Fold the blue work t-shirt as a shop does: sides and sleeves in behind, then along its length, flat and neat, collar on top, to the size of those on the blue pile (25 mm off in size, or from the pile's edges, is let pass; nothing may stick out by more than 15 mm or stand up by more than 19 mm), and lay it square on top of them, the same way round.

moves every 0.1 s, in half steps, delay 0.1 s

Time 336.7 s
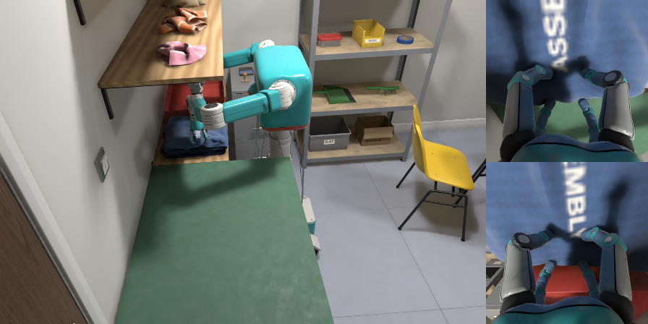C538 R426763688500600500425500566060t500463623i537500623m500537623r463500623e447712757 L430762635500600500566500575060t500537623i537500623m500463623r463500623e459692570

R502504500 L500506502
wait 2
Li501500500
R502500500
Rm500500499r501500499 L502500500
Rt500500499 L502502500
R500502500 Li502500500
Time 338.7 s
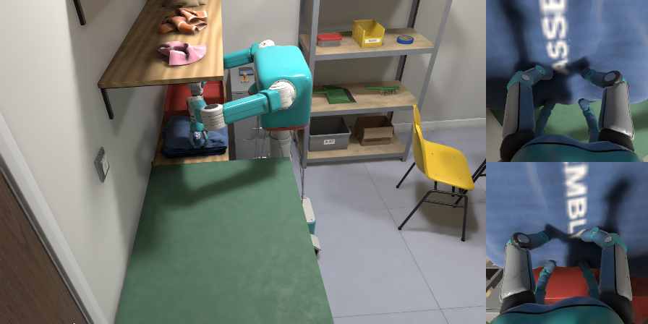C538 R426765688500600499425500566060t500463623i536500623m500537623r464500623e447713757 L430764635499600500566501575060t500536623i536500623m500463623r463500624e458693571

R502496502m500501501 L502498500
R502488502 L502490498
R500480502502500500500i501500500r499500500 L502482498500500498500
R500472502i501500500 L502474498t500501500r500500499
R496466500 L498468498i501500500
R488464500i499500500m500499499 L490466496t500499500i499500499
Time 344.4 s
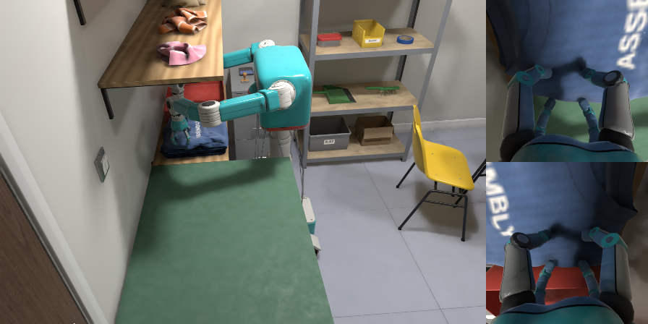C538 R401759687500600500426500567060t500462623i537500623m500536623r463500623e445707744 L408759632500600500567500575060t500537623i538500624m500463623r462500623e455693578

R527448523490500498500 L523450481510500500500i498500499
R533452527490500500500 L529452477510500500500
R537456529490500500500 L533456477510500500500
R539460529490500500500 L535460479510500500500
R539468529490500498500 L537464479510500500500
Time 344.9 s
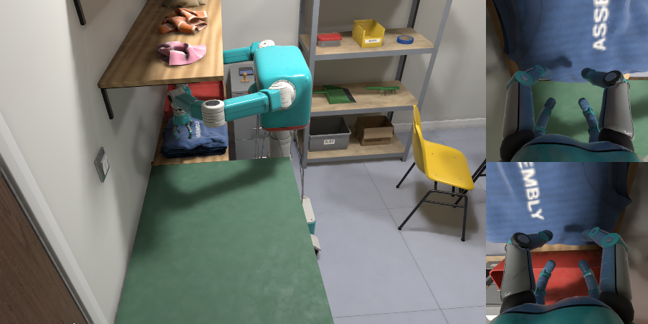C538 R408746693500600491426506567060t500463623i537500623m500537624r463500623e445704757 L414747627500600508567494574060t500537623i537500623m500464623r463500623e460687567

R539474527492500498500 L537470479510498500500
R535478523492500500500e512496546 L533476481508498500500
R529482519494500500500e511496536 L529482485506500500500
R521490515496500498500 L520486491
hold
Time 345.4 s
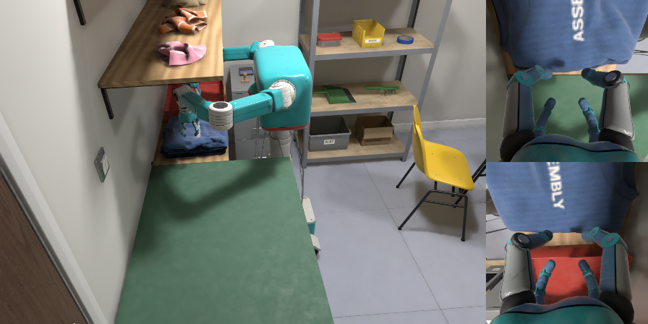C538 R418740700500599484426511566060t500463623i537500623m500537624r463500623e449704770 L423740622500599516567488574060t500537623i537500623m500464623r463500623e468684557

hold
R500496500 L502496500
hold
L500500498504500500500t500507500i507500500m500492500r493500500
L494510496508500500500t500510500i510500500m500490500r490500500
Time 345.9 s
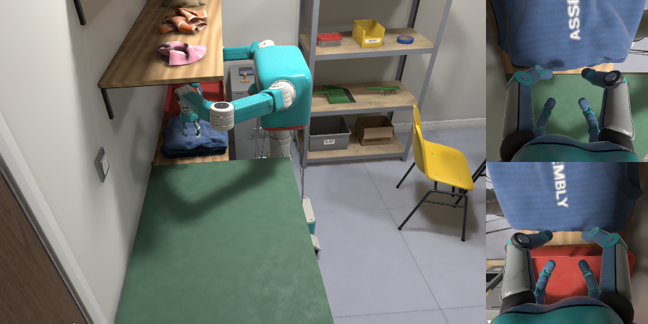C538 R419740700502598483426513566060t500463623i537500623m500537624r463500623e449705771 L424739622500599517567488574060t500537623i537500623m500464623r463500623e469684556

L490518496514500503500
L486526495520500503500t500504500i505500500
L486532495524500503500
L486538495528500501500
L490542498528500503500
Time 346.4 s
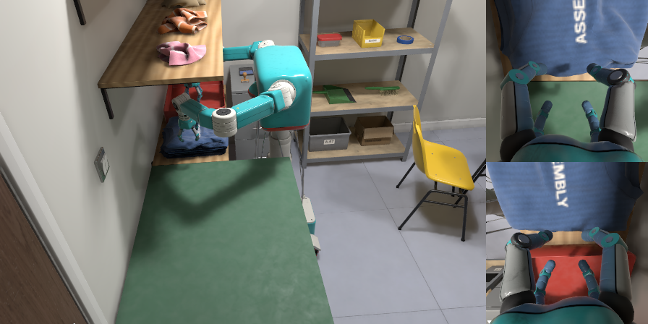C538 R419740700502598483426513566060t500463623i537500623m500537624r463500623e449705771 L421745621499595531567478571079t500546623i546500623m500454623r454500623e472690552

L494542498526500503500
L498540500524500503500
L500538502520500503500
L502534504514500501500
L502524504510500500500
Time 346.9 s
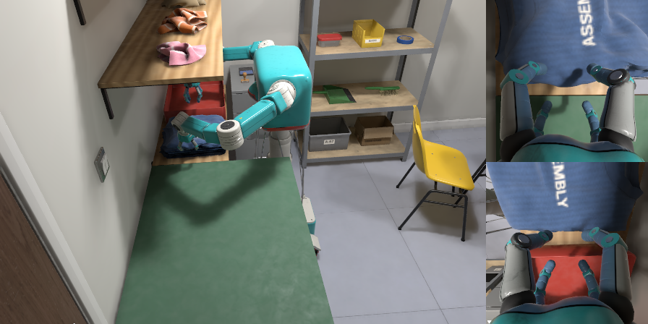C538 R419740700501598483426513566060t500463623i537500623m500537624r463500623e449705771 L419757622498585553567462564079t500546623i546500623m500454623r453500623e476702548

L504516504508500502500
hold
L502498500500500500500
hold
hold
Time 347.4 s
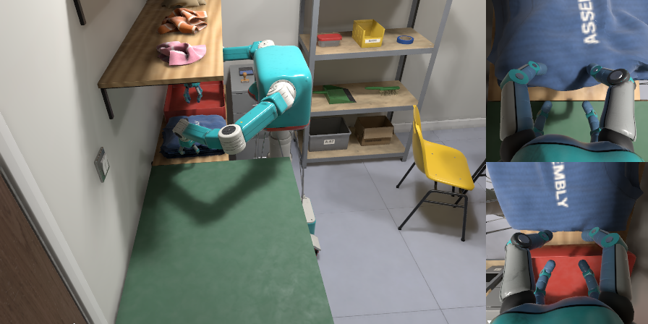C538 R419740700501598483426513566060t500463623i537500623m500537624r463500623e449705771 L419762622497582557568459561079t500546623i546500623m500454623r453500623e477706548

L502496500504500500500t500492500i492500500m500508500r507500500
L502496500508500500500t500488500i488500500m500511500r512500500
L500496498510500500500t500495500i496500500m500504500r505500500
L500494498512500502500t500492499i488500498m500512498r512500498
L500494498514498503500t500497500i497500500m500503500r504500500
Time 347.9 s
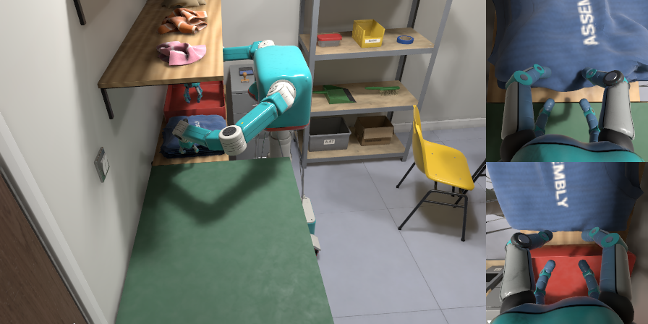C538 R419740700502598483426513566060t500463623i537500623m500537624r463500623e449705771 L418761622497579561568456559062t500538623i538500623m500461623r461500624e478707548

L500494498514498501500t500491498i488500498m500512498r512500497
L500494498512500500500t500500501i501500501m500499501r499500501
L500496498508500500500
L502496500504500500500t500503501i504500501m500496501r496500501
L504496500502500500500
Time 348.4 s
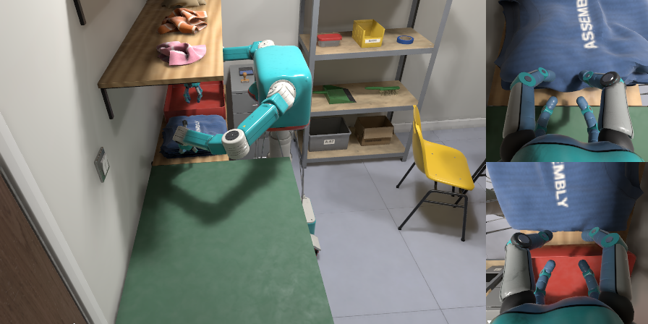C538 R419740700502598483426513566060t500463623i537500623m500537624r463500623e449705771 L418761622496572570568451555052t500533623i533500623m500467623r467500623e481711546

L502496500
hold
hold
L502496504
L502496506
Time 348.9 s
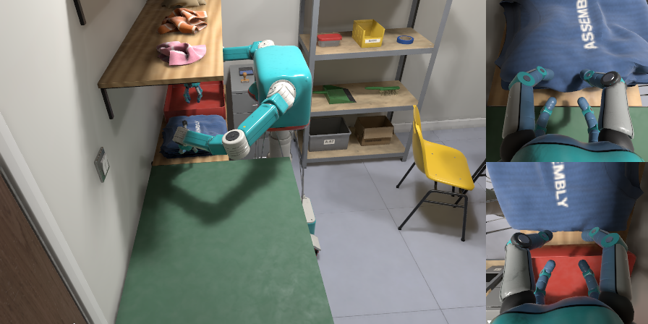C538 R419740700502598483426513566060t500463623i537500623m500537624r463500623e449705771 L418761622496571570568450554055t500534623i534500623m500466623r466500623e481711546

L502496508
L502496510
L502496510
L502496510
L502496510e492492504
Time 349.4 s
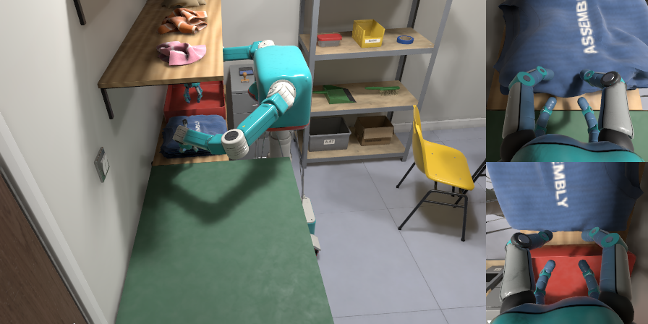C538 R419740700502598483426513566060t500463623i537500623m500537624r463500623e449705771 L418761624496571570568450554055t500534623i534500623m500466623r466500623e480711547

L500496512e494494504
L500494512
L502496510
L502498510
L502498510
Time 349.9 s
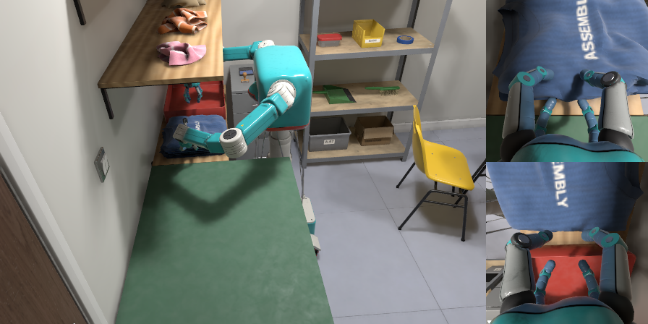C538 R419740700501598483426513566060t500463623i537500623m500537624r463500623e449705771 L418761627496571570568450554055t500534623i534500623m500466623r466500623e478710548

L502496510
L500496508
L500496506
hold
hold
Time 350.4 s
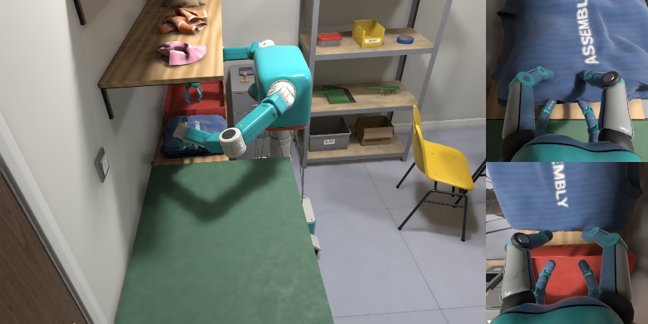C538 R419740700502598483426513566060t500463623i537500623m500537624r463500623e449705771 L417761630496571570568450554055t500534623i534500623m500466623r466500623e477711549

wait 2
L502494504502502502500
L502494506
L504496508
hold
L502496504
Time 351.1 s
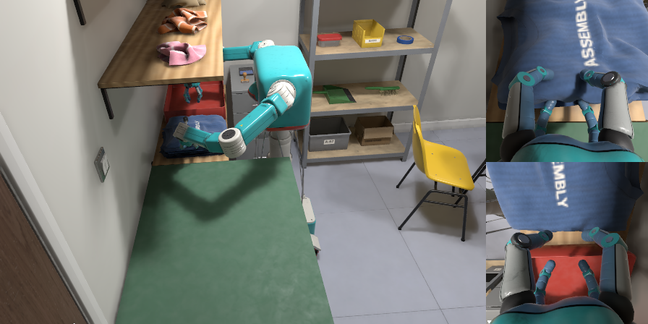C538 R419740700502598483426513566060t500463623i537500623m500537624r463500623e449705771 L418760631496570571568450553055t500534623i534500623m500466623r466500623e477711550

hold
hold
hold
L502496492
L503496482
L503498474
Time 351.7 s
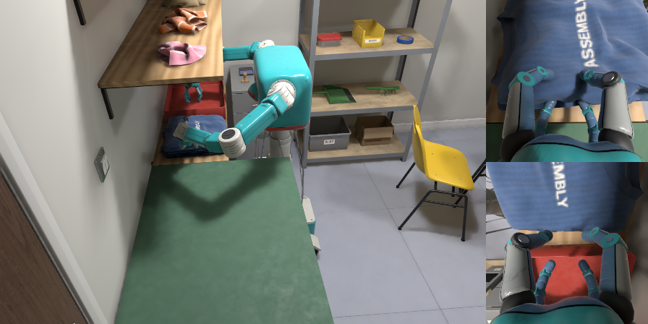C538 R419740700502598483426513566060t500463623i537500623m500537624r463500623e449705771 L418760631496570571568450553055t500534623i534500623m500466623r466500623e477711550

L503498470
L503496470500500498500
L503494472
L503492476498498500500
L505490480496498500500
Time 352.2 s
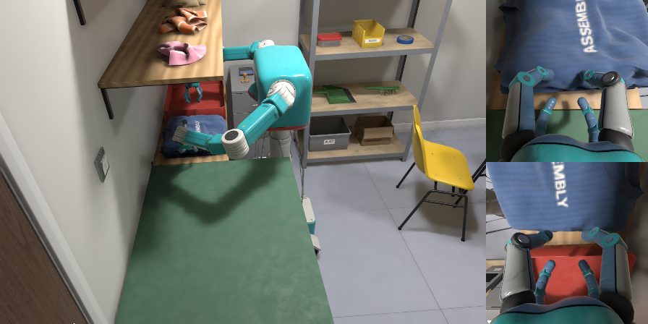C538 R419740700502598483426513566060t500463623i537500623m500537624r463500623e449705771 L418760623497570571568449553055t500534623i534500623m500466623r466500623e480711547

L503480486494500500500
L502472490494502500500
L502472494494500500500
L502476496
L502486498498500500500
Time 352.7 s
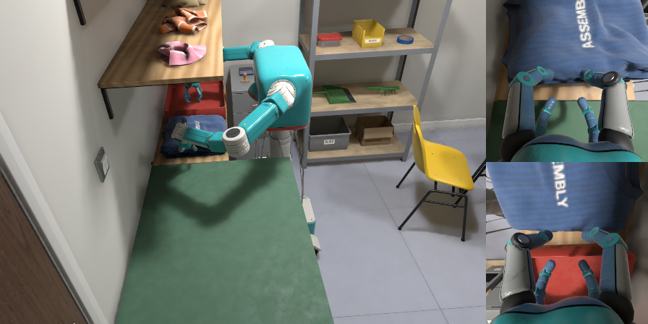C538 R419740700502598483426513566060t500463623i537500623m500537624r463500623e449705771 L418756619496574568568452556055t500534623i534500623m500466623r466500623e481706545

hold
hold
L504482506
L506468512
L509460518
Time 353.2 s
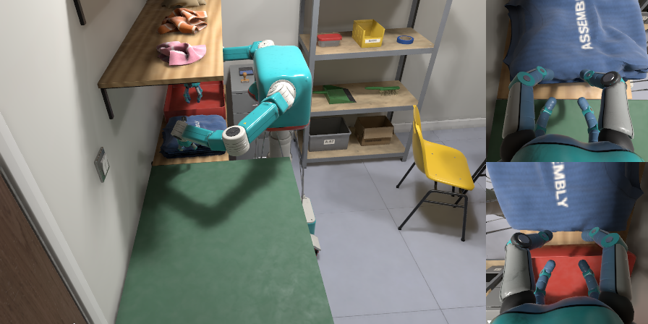C538 R419740700502598483426513566060t500463623i537500623m500537624r463500623e449705771 L418753619497574567567452556055t500534623i534500623m500466623r466500623e481705545

L513456525
L517454531
L521456537498500500500
L526460543496500502500e490472506
L532468545494500500500e488472508
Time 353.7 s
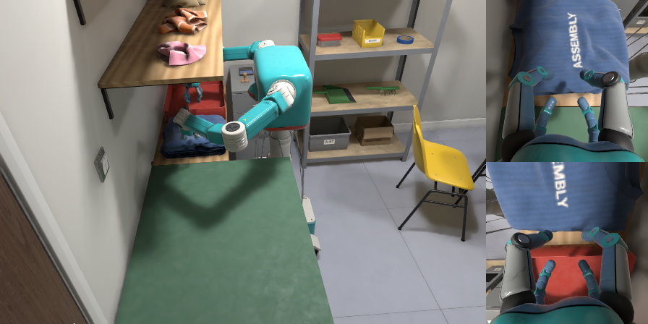C538 R419740700502598483426513566060t500463623i537500623m500537624r463500623e449705771 L422743627496575566568453557055t500534623i534500623m500466623r466500623e480700545

L534474545494500500500e488476508
L532480543494500500500
L529486535
L523490529498502500500
L515494517
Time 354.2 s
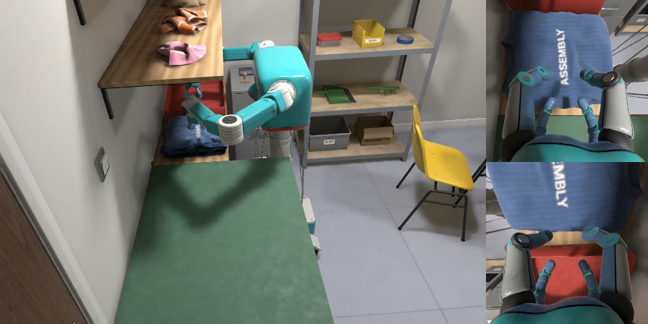C538 R419740700502598483426513566060t500463623i537500623m500537624r463500623e449705771 L430737638496578562567456559055t500534623i534500623m500466623r466500623e477694547

hold
hold
hold
R500498496502500500500t500504500i496500501m500495500r504500500 L506498500494500500500t500495500i496500500m500504500r504500500
R496502492504500502500t500512500i489500501m500487500r512500500 L510502500486500499500t500488500i488500500m500512500r512500500
